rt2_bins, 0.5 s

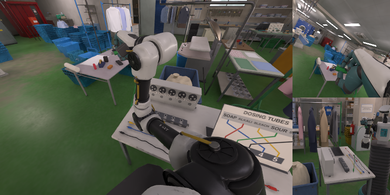R 484 -209 1375, 70 18 -69, 71 -3 71, 3, tips 18 34 106, 19 57 107, 6 45 62, -10 44 55, -23 42 51. Base. Head -36 42. Camera 64 -52 1517, 60 -43 -68, -59 -81 0

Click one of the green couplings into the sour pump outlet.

0 118 71 80 169 159 46 255 129 136 123 130 122 123 128 128 128 128 128 129 128 128 128 128 128 128 128 128
